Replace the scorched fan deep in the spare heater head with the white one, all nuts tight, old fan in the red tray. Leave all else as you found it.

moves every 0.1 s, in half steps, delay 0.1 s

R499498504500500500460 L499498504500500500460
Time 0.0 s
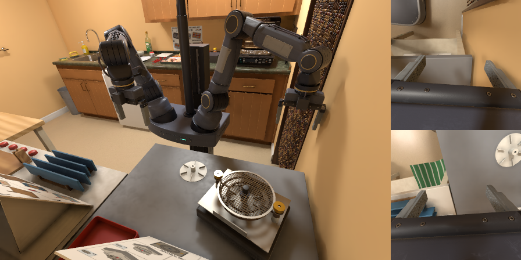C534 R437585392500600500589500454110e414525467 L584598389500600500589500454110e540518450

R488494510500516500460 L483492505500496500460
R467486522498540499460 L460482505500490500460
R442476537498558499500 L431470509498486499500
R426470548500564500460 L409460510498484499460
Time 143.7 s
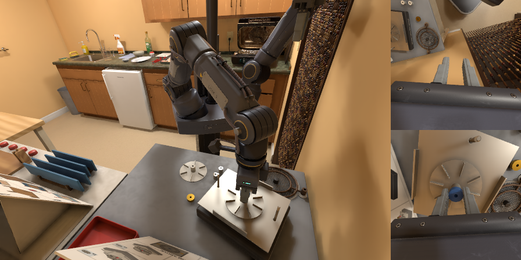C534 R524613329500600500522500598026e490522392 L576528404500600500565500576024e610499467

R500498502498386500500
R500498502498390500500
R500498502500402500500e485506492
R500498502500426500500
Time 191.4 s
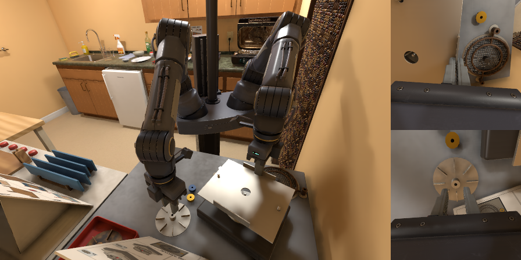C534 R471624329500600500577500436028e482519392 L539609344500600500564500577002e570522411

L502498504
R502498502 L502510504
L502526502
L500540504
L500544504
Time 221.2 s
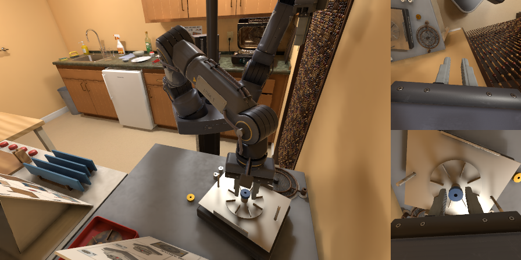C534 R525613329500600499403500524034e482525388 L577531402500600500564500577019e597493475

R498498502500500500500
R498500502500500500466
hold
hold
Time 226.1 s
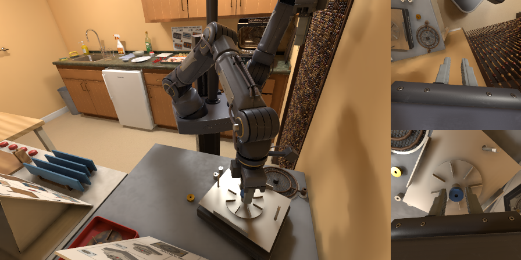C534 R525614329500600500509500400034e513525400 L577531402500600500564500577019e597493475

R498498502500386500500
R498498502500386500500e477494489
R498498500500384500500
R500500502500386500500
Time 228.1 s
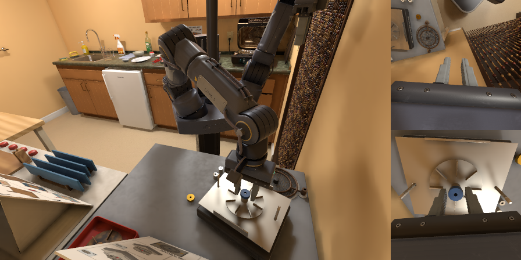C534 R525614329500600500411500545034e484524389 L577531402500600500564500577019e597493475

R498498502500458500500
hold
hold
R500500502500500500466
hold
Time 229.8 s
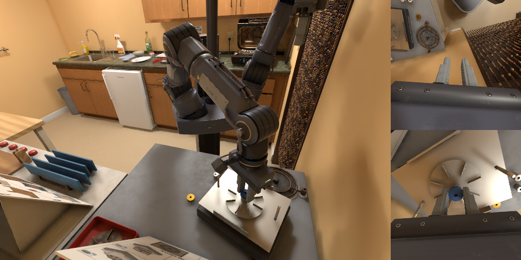C534 R525614329500600500462500593026e488523390 L577531402501600500564500577019e597493475

R498498502500614500500
R498498502500616500500
R498498502500614500500
R500498502500616500500
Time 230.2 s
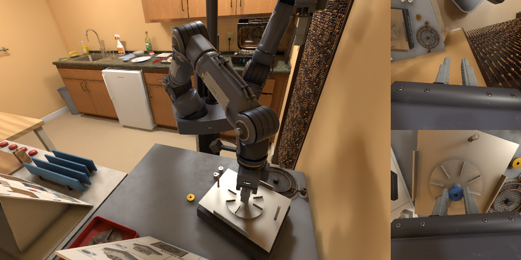C534 R525614329500600500544500590026e493522393 L577531402501600500564500577019e597493475

R500498502500614500500
R500498502500616500500
R500498504498616500500e536500514
R500498504498614500500
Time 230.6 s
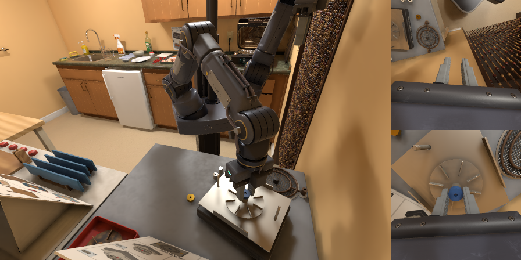C534 R525614329500600500596500527026e499522395 L577531402501600500564500577019e597493475

R500498504500614500500
R500498504500614500500
R500498504500614500500
R500498504500616498500
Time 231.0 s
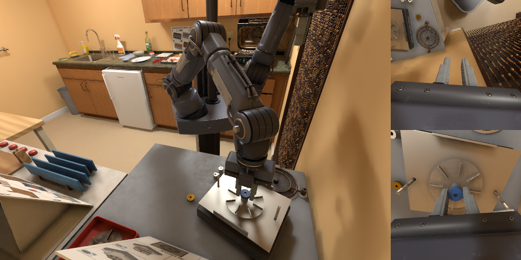C534 R525614329500600500585500448026e506522398 L577531402501600500564500577019e597493475

R500498504500614498500
R500498502500616498500e533514510
R500498502500616500500
R500498502500614500500
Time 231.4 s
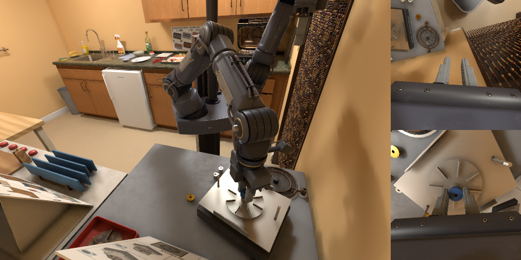C534 R525614329500600500518500402026e512524400 L577531402501600500564500577019e597493475

R500498502500610500500
R500498502500608500500
R500498502500580500500
R500498502500540500500
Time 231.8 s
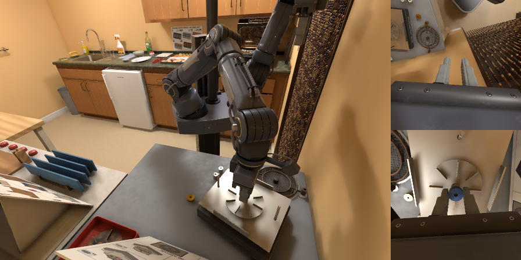C534 R525614329500600500442500419026e517527402 L577531402501600500564500577019e597493475

hold
hold
R500498502500500500510
R500498502500500500508
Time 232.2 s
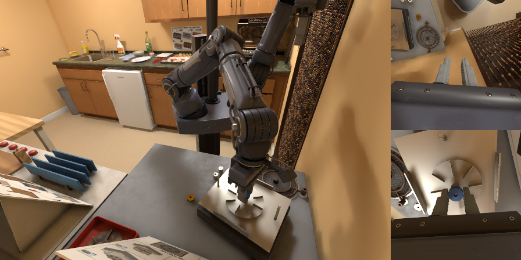C534 R525614329500600500428500431026e518528402 L577531402500600500564500577019e597493475

hold
hold
hold
hold
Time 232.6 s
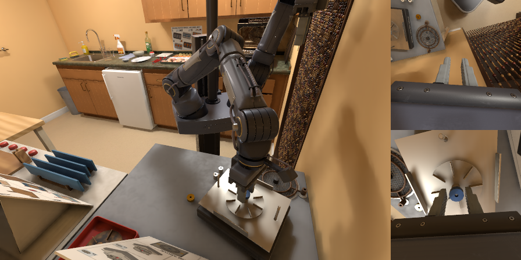C534 R525614329500600500428500431034e519528402 L577531402500600500564500577019e597493475

R496500502500492500500
R496500502500462500500
R498498502500428500500
R498498500500404500500
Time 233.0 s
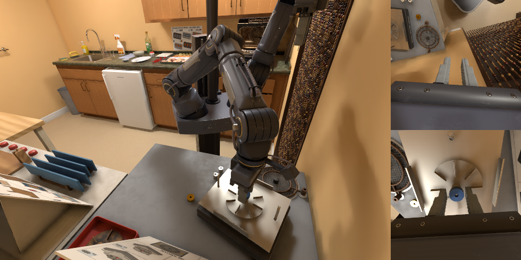C534 R525614329500600500441500419034e518527402 L577531402500600500564500577019e597493475

R498498500500392500500e479492492
R498498502500386500500
R498498502500384500500
R498498502500384500500
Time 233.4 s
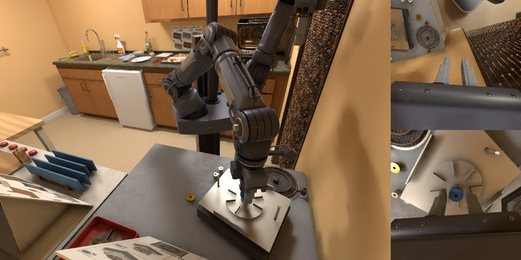C534 R525614329500600500515500401034e513525400 L577531402500600500564500577019e597493475

R498498502500384500500
R498498502500384500500
R498498502500386500500
R500500502500386500500
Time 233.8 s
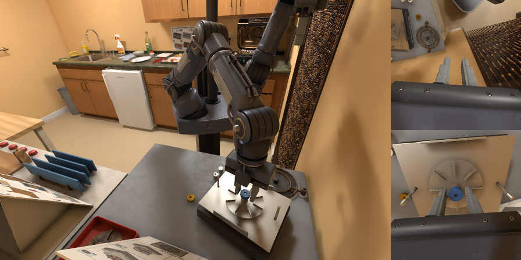C534 R525614329500600500584500445034e506523398 L577531402500600500564500577019e597493475

R498498502500386500500
R498498502500386500500
R498498502500384500500e477500489
R498500502500384500500
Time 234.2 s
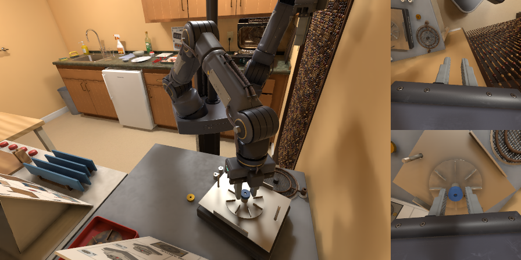C534 R525614329500600500597500525034e500522396 L577531402500600500564500577019e597493475

R500500502500384500500
R498498502500386500500
R498498502500384500500
R498498502500386500500
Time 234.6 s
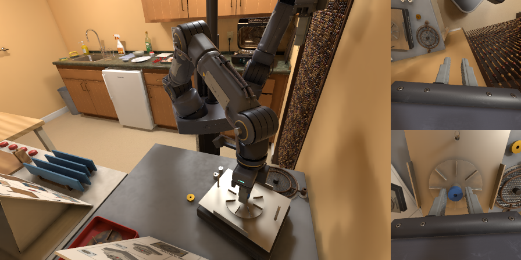C534 R525614329500600500546500589034e494522393 L577531402500600500564500577019e597493475

R500498500500388500500
R498498500498394500500
R498500502498410500500
R500498504500444500500
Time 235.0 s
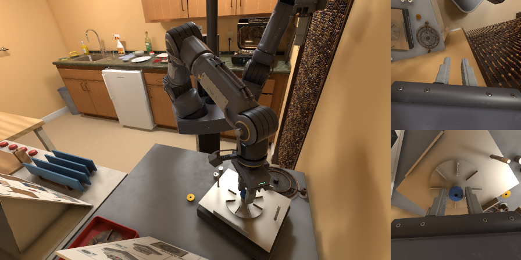C534 R525614329500600500470500595034e488523391 L577531402500600500564500577019e597493475

R500498502500478500500
hold
R498500502500500500466
hold
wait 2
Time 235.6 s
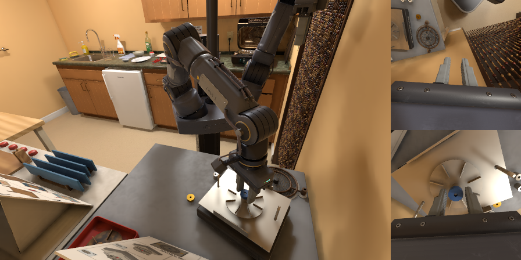C534 R525614329500600500454500589034e487523390 L577531402500600500564500577019e597493475

hold
hold
R498498502500506500500
R498498502500526500500
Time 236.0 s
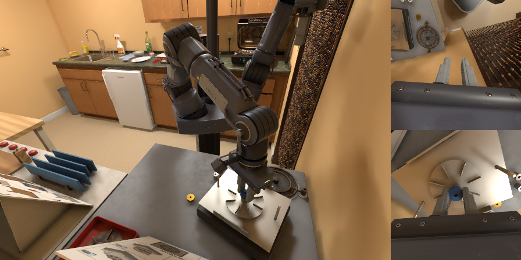C534 R525614329500600500454500589024e487523390 L577531402500600500564500577019e597493475

R498498502500550500500
R498498502500580500500
R498498502500602500500e532496512
R498498502500612500500
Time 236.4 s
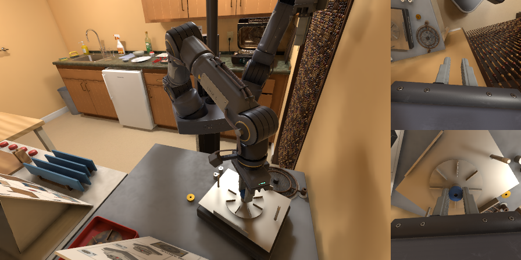C534 R525614329500600500487500599024e489523391 L577531402500600500564500577019e597493475

R498498502500614500500
R498498502500616500500
R498498502500616500500
R498498504500616500500
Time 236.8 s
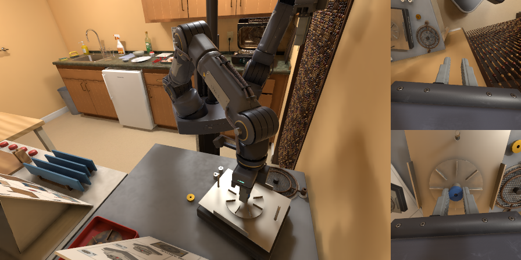C534 R525614329500600500564500577024e495522394 L577531402500600500564500577019e597493475

R500498504500614500500
R500498504500612500500
R500498504500614500500
R500498504500616500500
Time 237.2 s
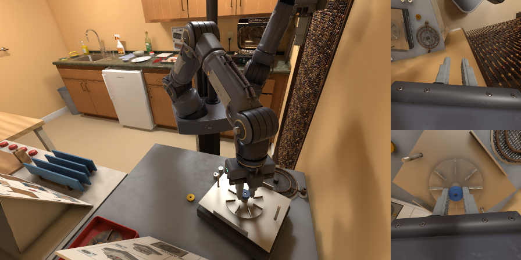C534 R525614328500600500600500505024e501522396 L577531402501600500564500577019e597493475

R500498504500614500500
R500498504500614500500e536510512
R500498504500612500500
R500498504500614500500
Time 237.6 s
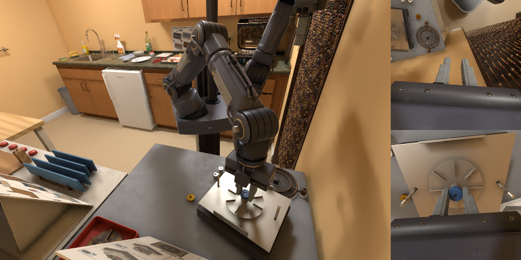C534 R525614328500600500570500428024e507523398 L577531402501600500564500577019e597493475

R500498504500614498500
R500498504500616498500
R500498502500614500500
R500498502500616500500
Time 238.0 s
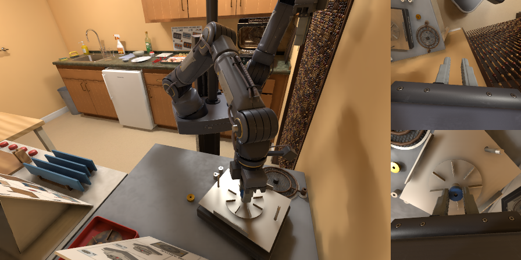C534 R525614329500600500494500400024e513525401 L577531402501600500564500577019e597493475

R500498502500612500500
R500498502500594500500e527518507
R500498502500572500500
R500498502498542500500
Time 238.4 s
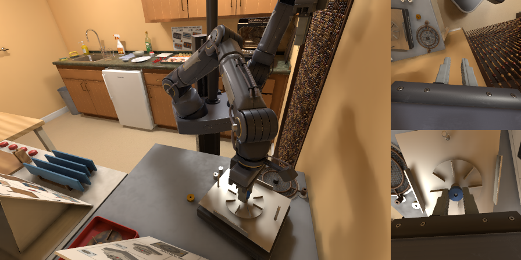C534 R525614329500600500427500432024e519528402 L577531402501600500564500577019e597493475

hold
hold
R500498502500504500514
hold
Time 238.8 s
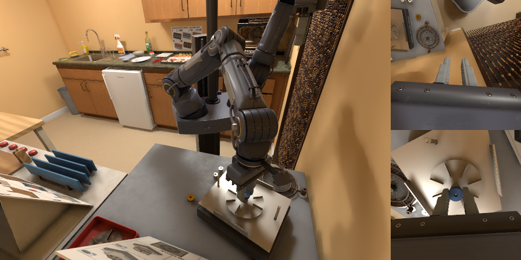C534 R525614329500600500416500445024e520529403 L577531402500600500564500577019e597493475

hold
hold
hold
R498498502500500500500
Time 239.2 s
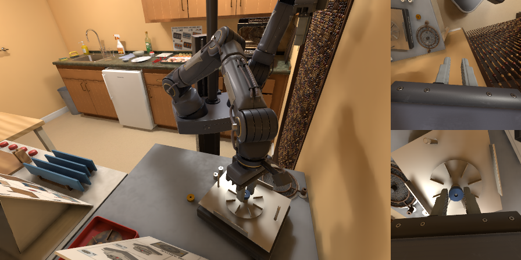C534 R525614329500600500416500446036e520529403 L577531402500600500564500577019e597493475

R498494502
R498476502
R497454506500496500500
R492440531500474500500
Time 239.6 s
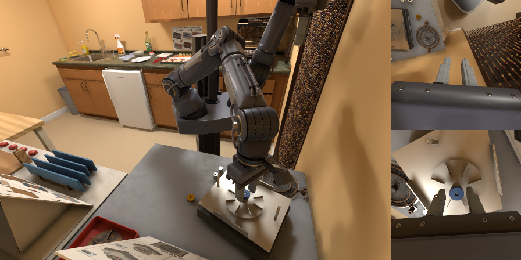C534 R525612329500600500416500446038e520528403 L577531402500600500564500577019e597493475

R483444560500448500500
R478466587500428500500
R474490604500416500500
R474512608500412500500
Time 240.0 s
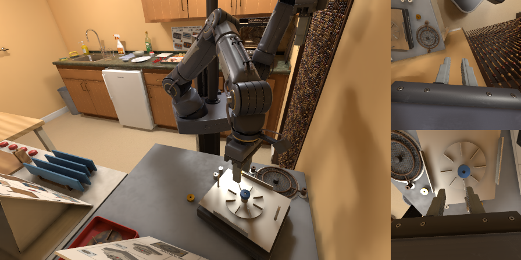C534 R522602339500600500437500422038e516515413 L577531402500600500564500577019e597493475

R474524606500410502500
R476536602500408502500
R477546593502410502500
R479566579502408500500
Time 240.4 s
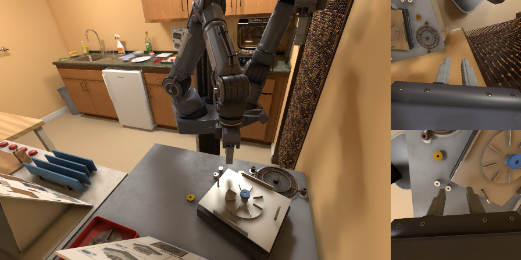C534 R517607361500600499497499400038e507503425 L577531402500600500564500577019e597493475

R485580558500410500500
R492578535500410500500
R496560517500416500500
R498532504500446500500
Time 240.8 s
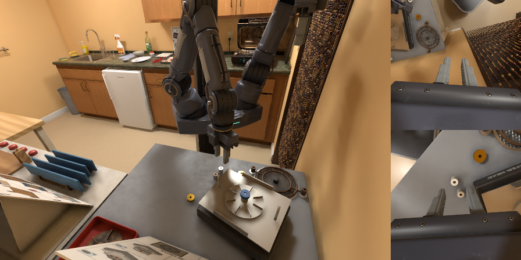C534 R514622374500600499559500419038e501502421 L577531402500600500564500577019e597493475

hold
hold
R498498502500500500500
hold
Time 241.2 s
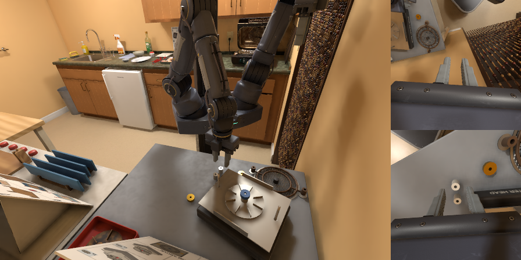C534 R514626374500600499577500436038e499503417 L577531402500600500564500577019e597493475

R498502500
R498516500
R498532500
R498542502
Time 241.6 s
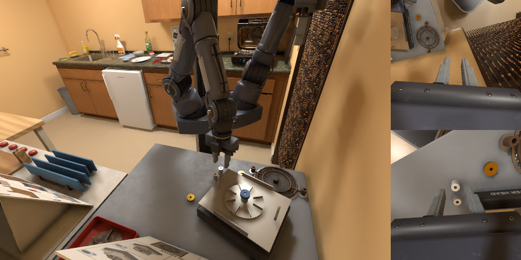C534 R514629374500600500577500436038e500504416 L577531402500600500564500577019e597493475

R498542502
R498534502
R500524502
R500510500
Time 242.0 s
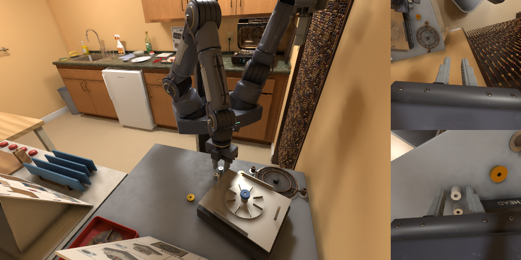C534 R514637374500600500577500436038e503509411 L577531402500600500564500577019e597493475

hold
hold
R498498502500500500462
hold
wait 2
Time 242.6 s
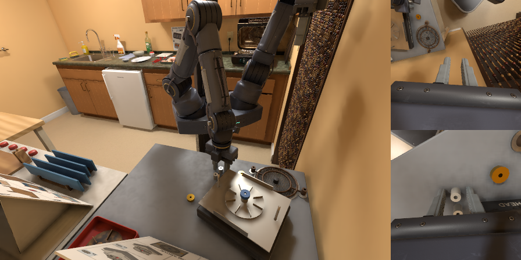C534 R514638374500600500577500436038e503510410 L577531402500600500564500577019e597493475

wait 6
R498500500
hold
hold
hold
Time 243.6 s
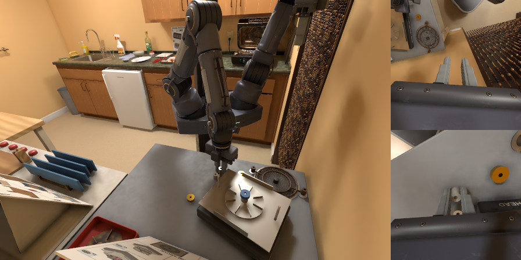C534 R514638374500600500577500436017e503510410 L577531402500600500564500577019e597493475

R498476502
R498450502
R500418500
R502402496
